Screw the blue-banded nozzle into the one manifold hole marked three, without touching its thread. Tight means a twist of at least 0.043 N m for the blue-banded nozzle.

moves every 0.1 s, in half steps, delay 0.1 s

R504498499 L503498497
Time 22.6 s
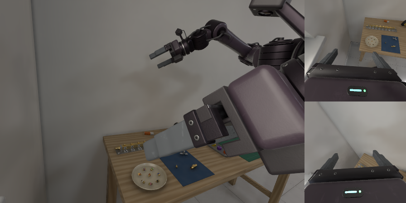C514 R502494423416552517536528589110e627470442 L513525295453567557582509557110e593505205

R503492497 L503494497
R503480497e496482501 L503480500e499482501
R504464499e496464501 L503464500e499466501
R504452499e496456501 L504452499e499456501
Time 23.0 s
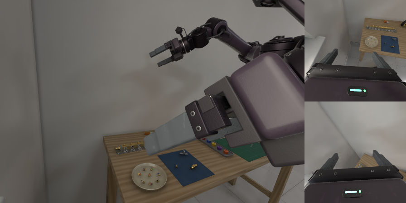C514 R502491423416552517536528589110e627469442 L513522295453567557582509557110e593503205

R504446499e491456502 L504446499e496454501
R504450499e493456501 L503450497e496456501
R501458499e496460501 L503460497e499462501
R501462499e496462501 L503464497e500464500
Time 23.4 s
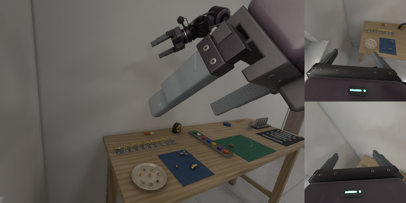C514 R502481423416552517536528589110e627459442 L513512295453567557582510557110e592493205

R503464497e496464501 L501466499e500464500
R504472499e500464500 L503474500e503468500
Re501480501 L504488499
hold
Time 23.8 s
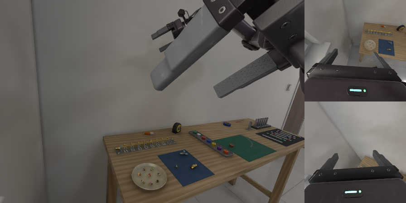C514 R502474423416552517536528589110e627451442 L513505295453567557582509557110e592485205

R503498497
L501496499
hold
hold
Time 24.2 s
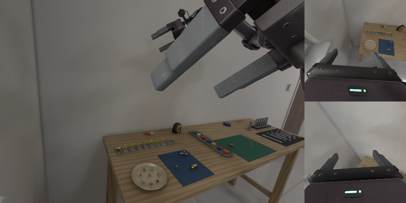C514 R501475423416552517536528589110e627451442 L513506295453567557582509557110e593485205

R502498496
R495496491500500503500
R487496485497500505500e484490503
R477500477494498505500e477484504
R471500470493498507500e466486506
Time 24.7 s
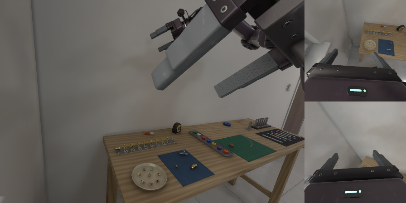C514 R499474421415550516535531588110e624449442 L513505295453567557582509557110e593485205

R464502462491498508500e458486507
R459506456487498509500e449482505
R455510449482500510500e442486506
R454516442480500510500e436492506
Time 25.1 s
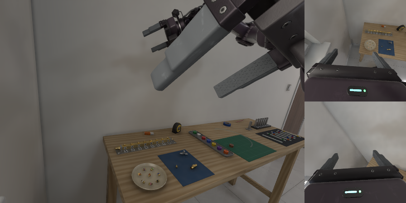C514 R491476414413547512532539586110e617446444 L513506295453567557582509557110e593485205

R453524435475500511500e432496504
R453532429470502511500e428502503
R456540427465504509500e423512501
R456546424454508509500e418526498
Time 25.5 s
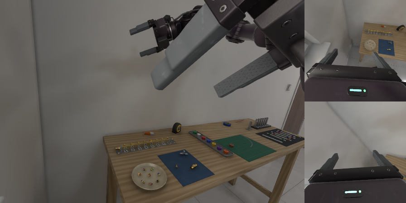C514 R479481400409541504530557577110e603445445 L513505295453567557582509557110e593485205

R457546421440516511500e415542495
R459546424430522511500e417556491
R466550431422528508500
R476564443418534504500
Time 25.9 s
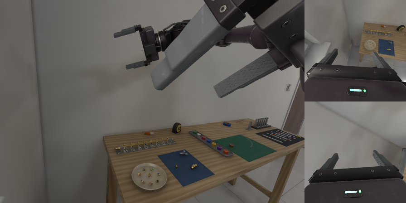C514 R468492384406534498531586541110e585453444 L513505295453567557582509557110e593485205

R487574455418540501500e442594474
R499586469417546496500e458600473
R508594482415552495500e471606467
R515594492415558495500e482608462
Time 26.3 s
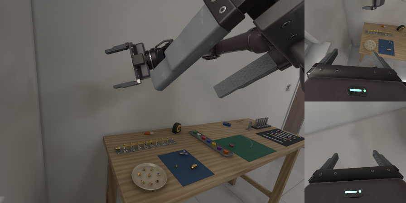C514 R464509374406535505532590471110e573472439 L513506295453567557582509557110e593485205

R526602499418562492500e495606459
R540608502424564490500
R555614505430568487500
R566616508437570486500
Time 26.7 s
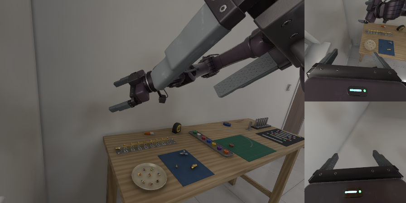C514 R469533373415549522507551414110e572495431 L513505295453567557582509557110e593485205

R578616506443570487500
R586610504450568486500
R591602500458566483500
R592594498464562484500
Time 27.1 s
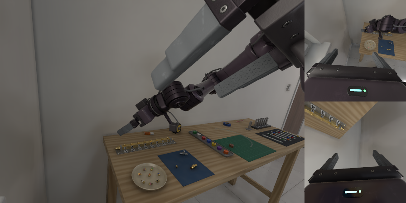C514 R486559375438570535460511409110e579512422 L513505295453567557582509557110e593485205

R590582495470558484500
R585570494475552484500
R578558492482544486500
R567546491487536488500
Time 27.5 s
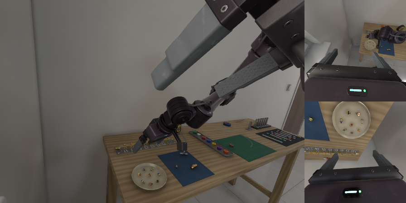C514 R505578374465585539424498435110e588522413 L513505295453567557582509557110e593485205

R553532493491528490500e522516480
R537520497495520494500e516512485
R521510497497512497500e508508491
R510504499
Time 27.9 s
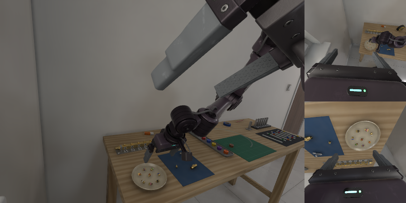C514 R517586372480590538411500454110e593525409 L513505295453567557582509557110e593485205

hold
hold
hold
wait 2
R503496500
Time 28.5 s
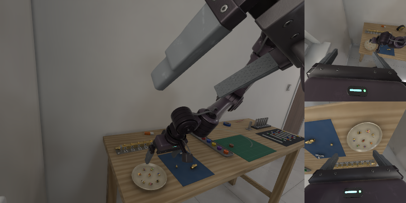C514 R518587372481591538410500456110e594526409 L513505295453567557582509557110e593485205

hold
hold
hold
R503510500508502503460
R503522500518504508460
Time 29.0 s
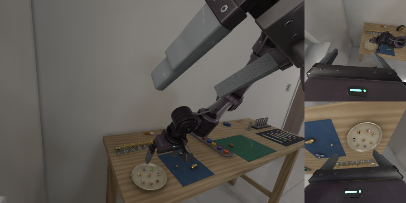C514 R518586372481591538410500456110e594526409 L513505295453567557582509557110e593485205

R501534501528506513460
R501540504535506515500
R500536506532506515460
R503528503525506513460
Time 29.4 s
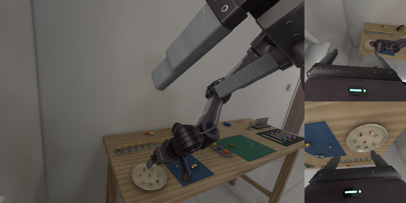C514 R518593372476579556409501459089e578521410 L513505295453567557582509557110e593485205

R507520499518504508460
R506512500511502506460
R506504500505500503470
R503500500
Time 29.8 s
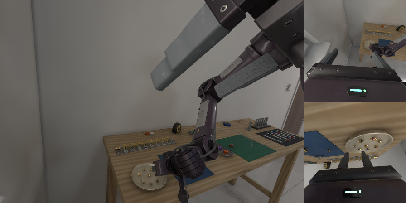C514 R518599373472567569407500463024e568520404 L513505295453567557582509557110e593485205

hold
hold
hold
hold
R501510499
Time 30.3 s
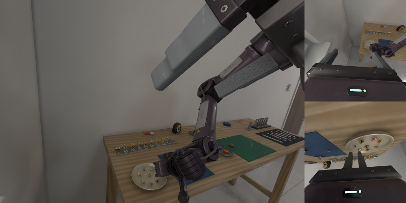C514 R518599373472567569407500462016e568520404 L513505295453567557582509557110e593485205

R503520497
R503520497
R501516499
hold
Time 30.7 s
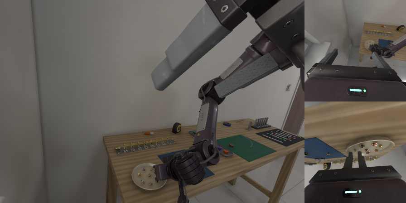C514 R518602373472567569407500462016e569521402 L513505295453567557582509557110e593485205

hold
hold
R503500500
R503502500
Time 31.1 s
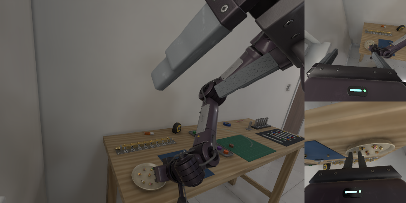C514 R518603373472567569407500462016e570522402 L513505295453567557582509557110e593485205

R503504500
R500504500
R503498500
R503498500
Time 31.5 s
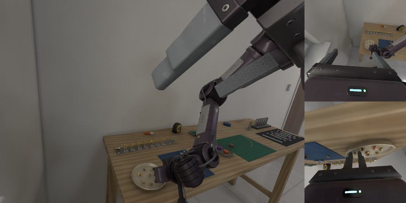C514 R518604372472567569407500462016e570522401 L513505295453567557582509557110e593485205

hold
hold
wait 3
R501498499500500500484
hold
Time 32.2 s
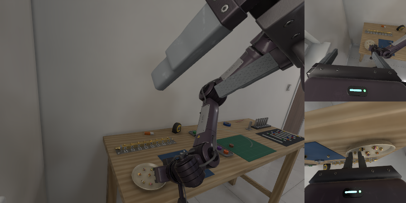C514 R518604373472567569407500462016e570522401 L513505295453567557582509557110e593485205

hold
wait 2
R503498500
hold
hold
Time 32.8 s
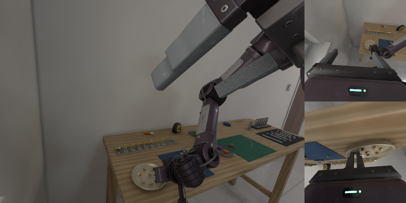C514 R518604372472567569407500462008e570522401 L513505295453567557582509557110e593485205

R503490500
R503482500
R500474500
R500470500
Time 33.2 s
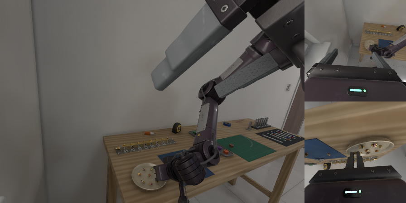C514 R518601372472567569407500462008e569521403 L513505295453567557582509557110e593485205

R503472500
R503476500
R501482501500502500500
R501490499
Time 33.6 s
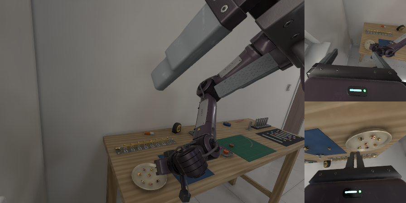C514 R518596372472567569407500462008e568519405 L513505295453567557582509557110e593485205

R503496500
hold
hold
hold
R498492507505488493500
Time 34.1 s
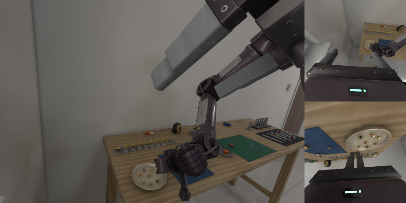C514 R518595372473567569407500463008e568518405 L513505295453567557582509557110e593485205

R495488512509476484500
R492482521513464475500
R491478526516454470500
R491476529518450466500
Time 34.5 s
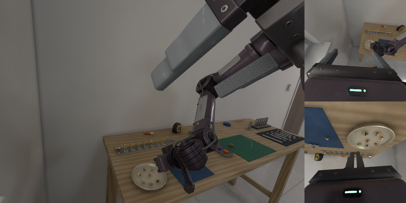C514 R516592377466566567422520441008e568514412 L513505295453567557582509557110e593485205

R490478528519450464500
R488478529520450466500
R490480528519450467500
R490482528519450467500
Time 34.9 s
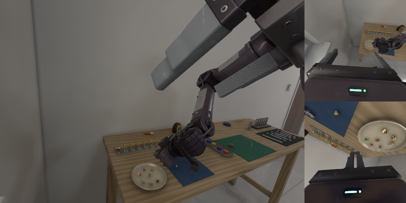C514 R514588382460567563454544423008e570510418 L513505295453567557582509557110e593485205

R490484528522448467500
R490486528523448469500
R491490526523450469500
R491492526524450470500
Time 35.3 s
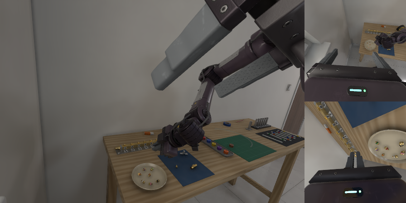C514 R511585389453568556505565424008e575503428 L513505295453567557582509557110e593485205

R491494526526450472500
R490496525526450472500
R490498525526448472500
R491500526526448475500
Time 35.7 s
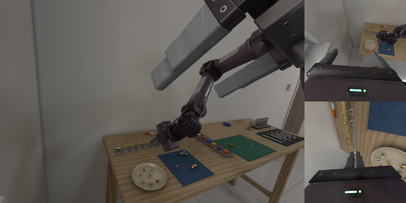C514 R508584395447569549547572449008e575495433 L513505295453567557582509557110e593485205

R491502526527448476500
R491502526528448475500
R491502526530450476500
R491502526531450478500
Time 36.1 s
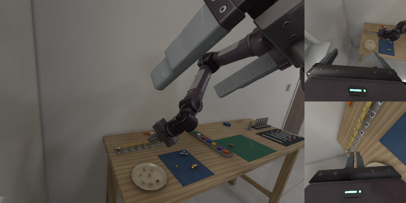C514 R506585401443570543571568483008e573487435 L513505295453567557582509557110e593485205

R491502526531448478500
R493504525530446479500
R493506525531446481500
R491506526532448482500
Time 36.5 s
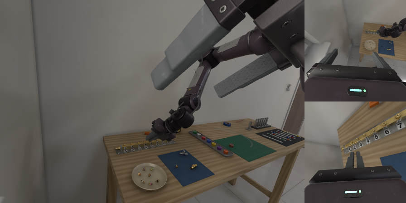C514 R504586407438571534579551535008e573479438 L513505295453567557582509557110e593485205

R491506526532448482500
R493508525532446482500
R493510525532446482500
R492512524531446483500
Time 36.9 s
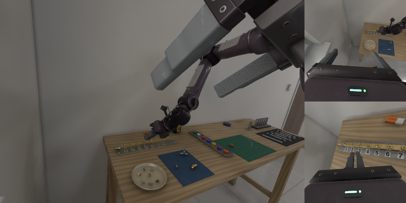C514 R501589413436572526562527574008e574476439 L513505295453567557582509557110e593485205

R493516525532448485500
R496520520528456489500
R496522514522466491500
R498516510516476494500
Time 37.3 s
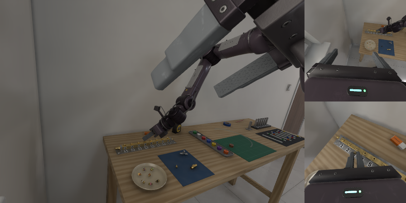C514 R499593418436574520534505594008e574477439 L513505295453567557582509557110e593485205

R501510507510484496500
R503504503
hold
hold
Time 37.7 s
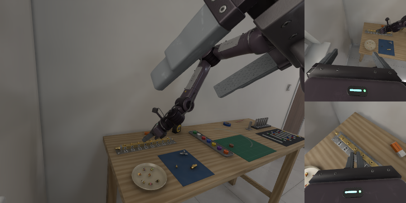C514 R499595419436574518528500596008e573478439 L513505295453567557582509557110e593485205

hold
hold
R503498497
hold
R503498497
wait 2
R496500501
R487500503
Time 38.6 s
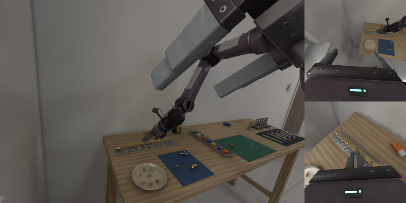C514 R499595419436574518528500596008e573478438 L513505295453567557582509557110e593485205

R480502507
R477504510
R483504505
R493504501
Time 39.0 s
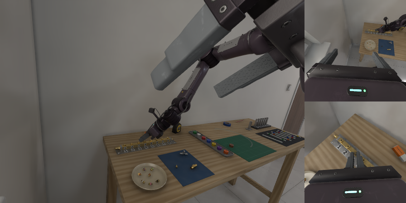C514 R494596421436574518528500596008e572479437 L513505295453567557582509557110e593485205

R499502499
R501500499
R503500500
hold
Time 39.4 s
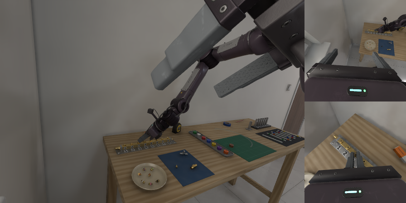C514 R494597421436574518528500596008e571480437 L513505295453567557582509557110e593485205

hold
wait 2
R501500499
R501502499
R503504497
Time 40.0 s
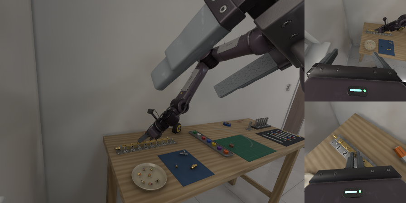C514 R493598421436574518528500596008e571481437 L513505295453567557582509557110e593485205

R504504499
R503504500
R501502499
R501498499
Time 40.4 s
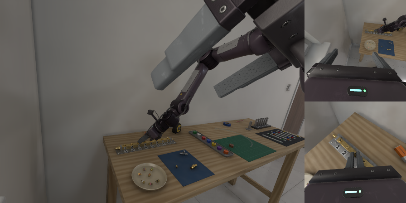C514 R494599421435574519528500596008e571482436 L513505295453567557582509557110e593485205

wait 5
R503498497500500500514
hold
hold
R503498497500498500500
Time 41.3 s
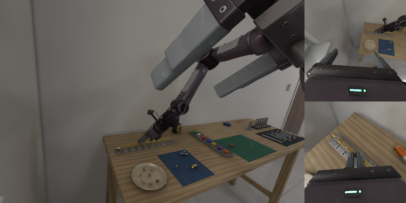C514 R494599421436574519528500596008e571482436 L513505295453567557582509557110e593485205

hold
hold
hold
R500496500499500496500
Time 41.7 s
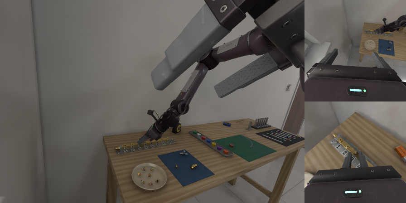C514 R494599421436574518527500596022e571482436 L513505295453567557582509557110e593485205

R500496500498500489500
R499494499495500483500
R501494499493500477500
R503494500493500474500
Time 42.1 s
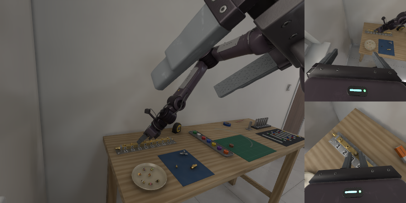C514 R493599421443581516527500596022e571480437 L513505295453567557582509557110e593485205

R501496499493500474500
R500496500494500476500
R501496501494500476500
R500496500493500474500
